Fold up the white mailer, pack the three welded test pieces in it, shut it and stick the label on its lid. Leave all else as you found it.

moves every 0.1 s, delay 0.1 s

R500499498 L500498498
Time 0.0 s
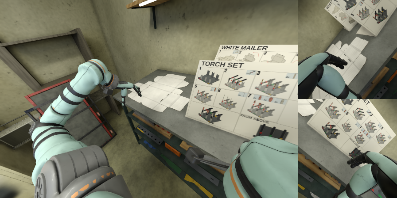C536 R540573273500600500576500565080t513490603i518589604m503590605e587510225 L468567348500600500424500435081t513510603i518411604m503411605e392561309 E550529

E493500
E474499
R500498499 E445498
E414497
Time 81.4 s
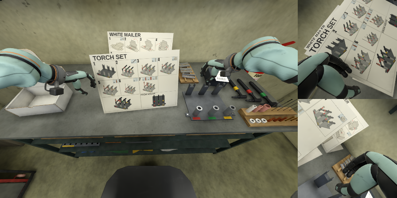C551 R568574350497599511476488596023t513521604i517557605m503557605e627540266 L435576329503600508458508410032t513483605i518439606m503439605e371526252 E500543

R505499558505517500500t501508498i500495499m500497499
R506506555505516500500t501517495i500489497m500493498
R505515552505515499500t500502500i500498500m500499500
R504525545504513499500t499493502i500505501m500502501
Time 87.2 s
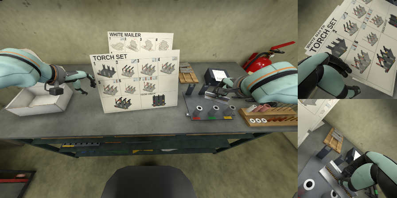C551 R573577320503600509529491595000t514532604i518544605m507544605e630532256 L435576329504600508458509410032t513483605i518439606m503439605e371526253 E500543

hold
B500502500
Ri495489494 B500508500
R499498499 B500518500
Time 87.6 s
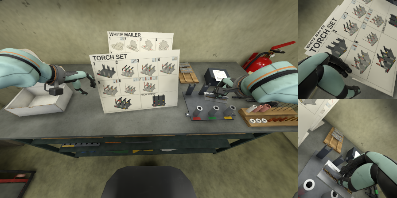C551 R573577320503600508529491595000t514532604i523542604m508544606e630532256 L435576328503600508458509410032t513483605i518439606m503439605e371526252 E500543

Rt502526487i494491495 B500527500
B500536500
B500544500
Rt503526487i497487494m497487493 B499551500
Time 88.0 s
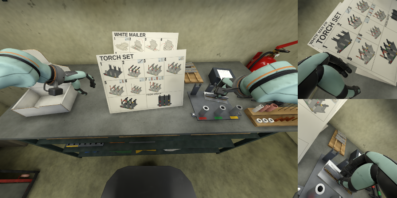C551 R572577320502600508529491595000t514532604i520544604m508544606e628532257 L435576328503600508458508410032t513483605i518439606m503439605e370526252 E500543

B499557500
B500562500
Rm501491494 B500565500
Rm502492495 B499567500
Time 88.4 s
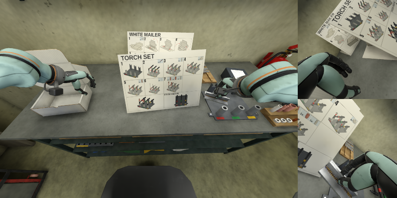C551 R573577320502600508529491595000t515532604i521544605m502543605e629532256 L435576328503600508458509410032t513483605i518439606m503439605e370526253 E500543

B499569500
B500569500
B500567500
B499563500
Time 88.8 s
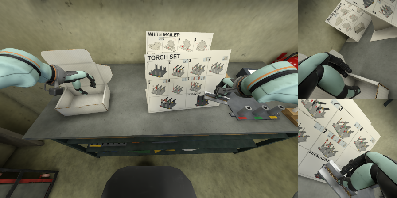C551 R573577320503600508529491595000t515532604i521544605m504544605e630532256 L436576328504600508458509410032t513483605i518439606m503439605e371526252 E500543

B499559500
Ri495486493m500490494 B500553500
B500547500
B500540501
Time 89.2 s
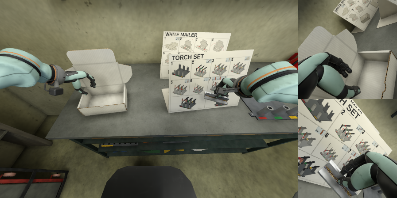C551 R573577320503600508529491595000t515532604i522544605m504544605e631532256 L436576328504600508458509410032t513483605i518439606m503439605e372526253 E500543

B500531501
B500522500
B500512500
hold
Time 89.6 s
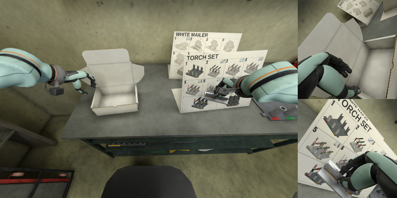C551 R574577320503600508529491595000t515532604i523544605m505544605e632531256 L436576328504600508458509410032t513483605i518439606m503439605e373526253 E500543

hold
hold
Ri494486493m499489494
hold
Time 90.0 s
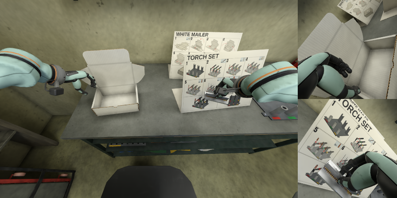C551 R573577320503600508530491595000t515532604i523544605m505544605e629532256 L435576328503600508458508410032t513483605i518439606m503439605e371526252 E500543

hold
hold
Rt501524488m502495497
hold
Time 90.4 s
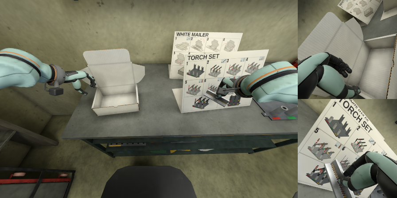C551 R573577320503600508529491595000t516534604i514546605m502540603e630532256 L436576328504600508458509410032t513483605i518439606m503439605e371526252 E500543

Rt499523488i503483492
R489499501500499500500
R464503505501496500500
R444506509502494500500t497523488i501482491
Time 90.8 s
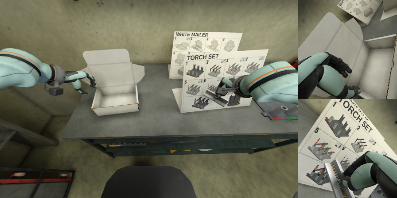C551 R571577320503600508529491595000t517534604i515546605m503540604e629533258 L435576329504600508458509410032t513483605i518439606m503439605e371526253 E500543

R436507512502493500500
R434506511502493500500
R435506509503493500500
R436506509503493500500t497524488i497484492m501491495
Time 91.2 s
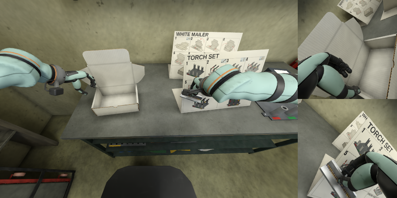C551 R545581325502599511520489597000t516533604i519545605m503543605e614542285 L436576328503600508458508410032t513483605i518439606m503439605e371526252 E500543

R436506509502493500500
R436507510502493501500
R437507510503493501500e444519523
R437507510503492501500
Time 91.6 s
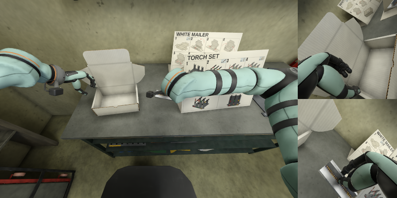C551 R517585331502599514509486599000t515533604i520545605m502543605e589546303 L436576328504600508458508410032t513483605i518439606m503439605e371526252 E500543

R437507511502492501500
R438507511502493501500
R438506510503493501500
R439506511503493502500
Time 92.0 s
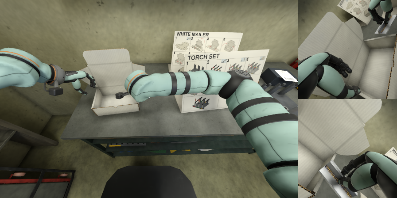C551 R488589336501599516499484599000t514533604i520545605m502543605e564552308 L436576328504600508458508410032t513483605i518439606m503439605e372526252 E500543

R440508512503493502500m502490494
R447513514503493501500
R462521519502495501500
R478528523501497502500t498525488m503489494
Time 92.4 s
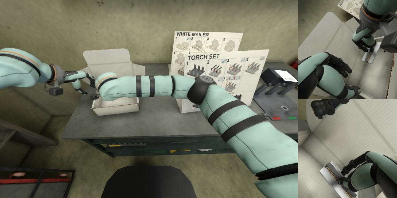C551 R462594341499598519489481597000t514533604i520545605m501543605e541556306 L436576328504600508458508410032t513483605i518439606m503439605e372526252 E500543

R491531523
R499530518e492511494
R502525510m500490495e495510496
R503519504e497510497
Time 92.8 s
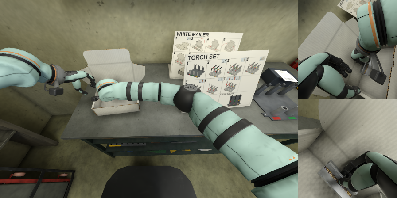C551 R455608350498598520487480597000t514532604i520544605m505544605e532561302 L436576328504600508458508410032t513483605i518439606m503439605e372526252 E500543

R502513501e498508497
R502506500e498504498
R502502499
hold
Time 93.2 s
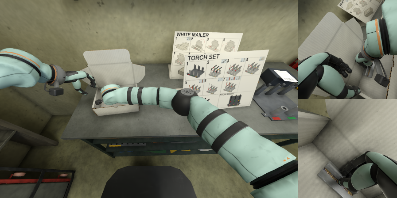C551 R455615352497598520487480597000t513532604i520544605m504544606e532565301 L436576328504600508458509410032t513483605i518439606m503439605e372526252 E500543

hold
Rt499516493i498491496m500493496
Rt500503499i499499499m500499499
R502497499t500499500i500501500m500501500
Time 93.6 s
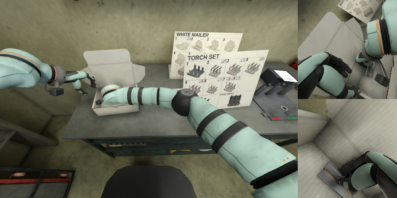C551 R455615352497598520487480597000t513532604i520544605m504545606e532565301 L436576328504600508458509410032t513483605i518439606m503439605e372526252 E500543

Rt500498500i500501500m500501500
R501497499i500501500m500502500
R501494499t500498500i500502500m500502500
R501483498t499493500i500508500m500509500
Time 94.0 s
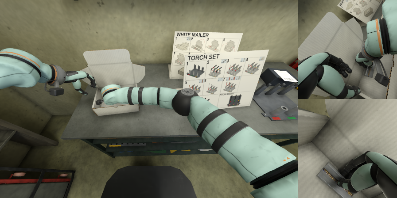C551 R455615352497598520487480597004t514529604i520546605m504546606e532565301 L436576328504600508458509410032t513483605i518439606m503439605e372526252 E500543

R502470496t499488500i499513500m500515499
R504460485t499490500i499512500m500515498
R510455473t500494500m499514498e514482509
R529462471499503500500i499503501m499504500e528485512
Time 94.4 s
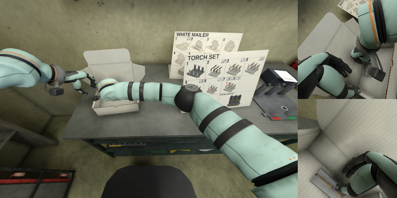C551 R456603349497598520487479597025t513520605i519557605m504559605e535560303 L436576328504600508458509410032t513483605i518439606m503439605e372526252 E500543

R549472476499505500500m500499501e542491512
R562481482498507499500i499501500m500496501
R567486486497508499500
R568490487497508499500
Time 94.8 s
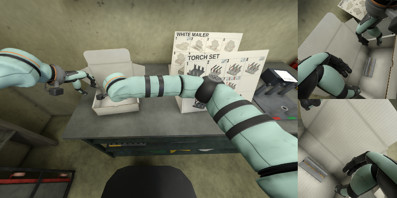C551 R474591339497598520493480598030t513518605i518560606m504562605e552556308 L436576328504600508458509410032t513483605i518439606m503439605e372526252 E500543

R569490487497508499500
R568490487497508499500
R568489487497508499500
R569489488496508499500
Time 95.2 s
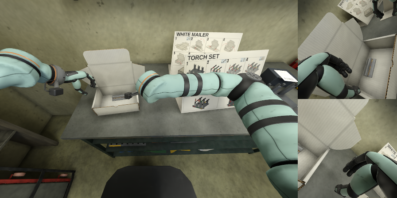C551 R503587333499598517504483598030t513518605i518561605m503561605e578553306 L436576328504600508458509410032t513483605i518439606m503439605e372526252 E500543

R570489488496508499500
R569490487497508499500
R569490487497508499500
R569490487497508499500
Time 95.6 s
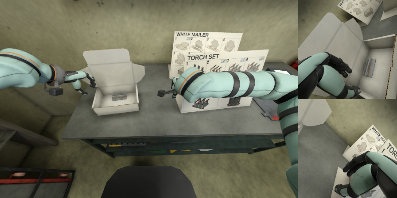C551 R533582328501599514514486598030t513518605i518561605m503561605e604546295 L436576328504600508458509410032t513483605i518439606m503439605e371526252 E500543

R569490487497508500500
R568489487497508500500
R564490488498507499500
R539493492499504499500
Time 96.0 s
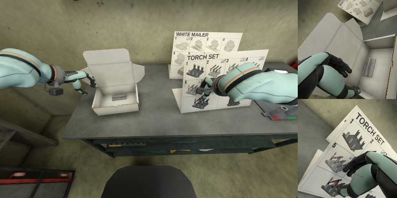C551 R562578323501600510526490596030t513518605i518561605m503561605e626538269 L435576328504600508458509410032t513483605i518439606m503439605e371526252 E500543

R513496497
hold
hold
hold
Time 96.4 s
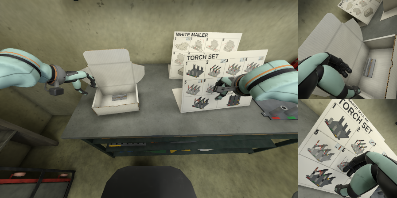C551 R572577322502600509529491595030t513518605i518561605m503561605e630533258 L435576329504600508458509410032t513483605i518439606m503439605e371526253 E500543

hold
B500498501
B499493502
B497487505
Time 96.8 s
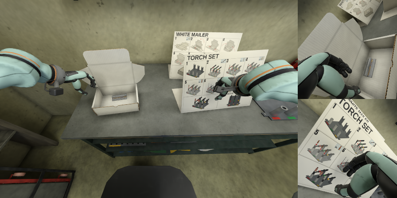C551 R572577321503600509529491595030t513518605i518561605m503561605e630533258 L436576328504600508458509410032t513483605i518439606m503439605e371526252 E500543

B496479508
B496471510
B495465512
B493459514
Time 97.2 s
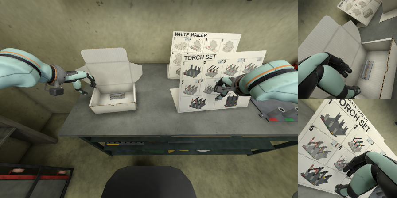C551 R573577321503600509529491595030t513518605i518561605m503561605e633533258 L436576328504600508458509410032t513483605i518439606m503439605e375526252 E500543

B492453516
B492448518
B491443520
B490438521
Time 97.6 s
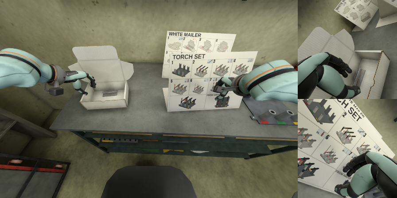C551 R572577321503600509529491595030t513518605i518561605m503561605e630533258 L436576328504600508458509410032t513483605i518439606m503439605e372526253 E500543

B490435522
B490433524
B490431524
B490430524
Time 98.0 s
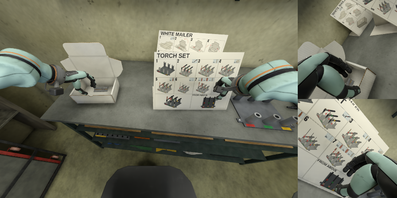C551 R572577322503600509529491595030t513518605i518561605m503561605e630533258 L436576329504600508458509410032t513483605i518439606m503439605e371526253 E500543

B489430524
B489430524
B490431524
B490434523
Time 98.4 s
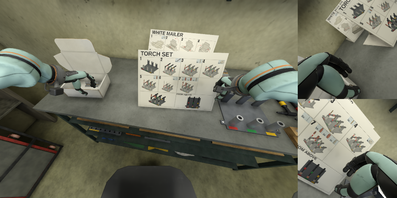C551 R572577322503600509529491595030t513518605i518561605m503561605e633533258 L436576329504600508458508410032t513483605i518439606m503439605e375526251 E500543

B490437522
B491440521
B492444519
B492450518
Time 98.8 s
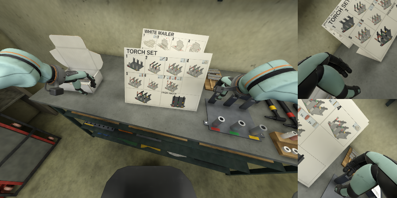C551 R572577322502600509529491595030t513518605i518561605m503561605e629533258 L435576329503600508458509410032t513483605i518439606m503439605e371526253 E500543

B493455516
B494461513
B494468511
B495474509
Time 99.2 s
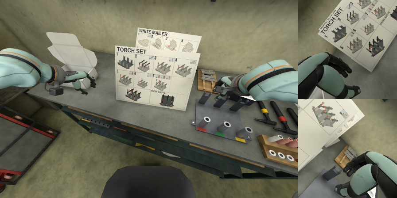C551 R572577322502600509529491595030t513518605i518561605m503561605e629533258 L435576329503600508458508410032t513483605i518439606m503439605e370526253 E500543

B497481507
B499489504
hold
hold
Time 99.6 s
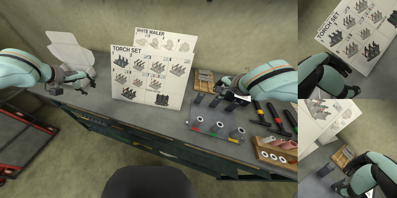C551 R572577322502600509529491595030t513518605i518561605m503561605e629533259 L435576329503600508458509410032t513483605i518439606m503439605e370526253 E500543

hold
hold
hold
hold
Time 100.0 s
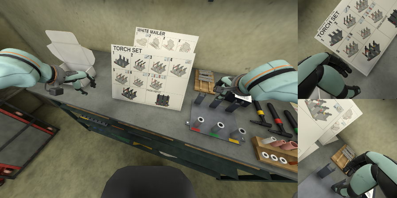C551 R572577321503600509529491595030t513518605i518561605m503561605e630533258 L436576328504600508458509410032t513483605i518439606m503439605e372526252 E500543

hold
hold
hold
hold
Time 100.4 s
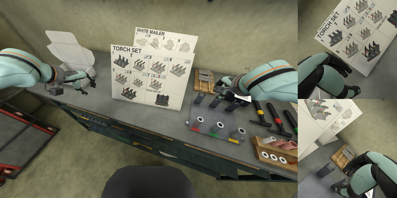C551 R572577322503600509529491595030t513518605i518561605m503561605e630533258 L435576329504600508458508410032t513483605i518439606m503439605e371526252 E500543

R511496525499500500500t500496500i500503500m500504500
R523493552498501501500t500491500i500509500m500509500
R527493562498501501500t500486500i500514500m500514500
R527493563499501501500t500488500i500512500m500512500
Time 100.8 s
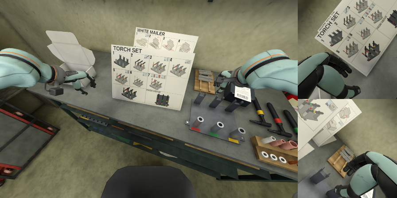C551 R577576333502600507529493595037t513515605i518564605m503564605e629536262 L436576329504600508458509410032t513483605i518439606m503439605e371526253 E500543

R527495561499501500500t500492500
R526498559499501500500
R524507556500501500500
R522517552500501500500
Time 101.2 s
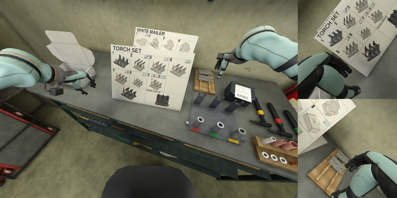C551 R588574360501600502531498595060t513503605i518576605m503576605e622542275 L435576328504600508458508410032t513483605i518439606m503439605e371526252 E500543

R520528545500501500500
R517537538
R515541534501500499500
R513540530500500499500
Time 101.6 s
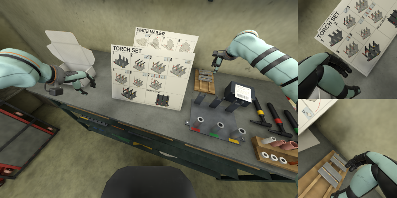C551 R597586380499600500532500595061t513502605i518576605m503576605e612551287 L435576328504600508458509410032t513483605i518439606m503439605e371526252 E500543

R508525518
hold
hold
hold
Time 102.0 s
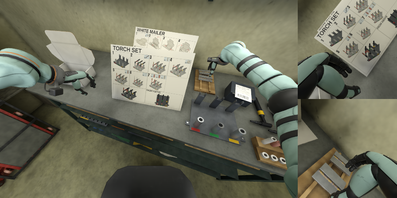C551 R601598388500600499532501595061t513502605i518576605m503576605e605556292 L436576328504600508458508410032t513483605i518439606m503439605e371526251 E500543

R501514503
R502528508
R502528507
R501521504
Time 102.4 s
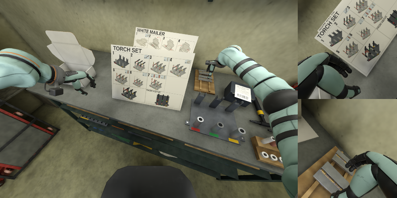C551 R601604391500600500532500595061t513502605i518576605m503576605e602559295 L435576328504600508458509410032t513483605i518439606m503439605e371526252 E500543

R500515500
R500511498
R500506498
hold
